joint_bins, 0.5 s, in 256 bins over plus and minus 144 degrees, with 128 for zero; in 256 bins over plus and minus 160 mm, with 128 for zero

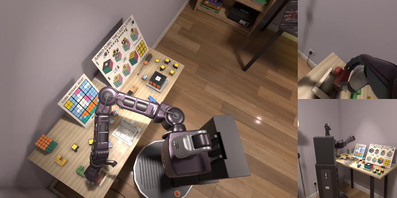R joints 98 29 -116 113 58 -37 48, 460 28 95, 1 0 -100, 59 81 0, 34, tips 13 17 104, 20 63 105, 5 63 105, -9 35 47, -18 35 43. Torso joints 621. Base. Camera 283 111 1239, -12 -39 -91, -99 11 8

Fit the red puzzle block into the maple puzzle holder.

128 128 128 128 128 128 128 61 127 128 128 128 128 128 128 128 128 128 129 128 128 128 128 128 128 128 128
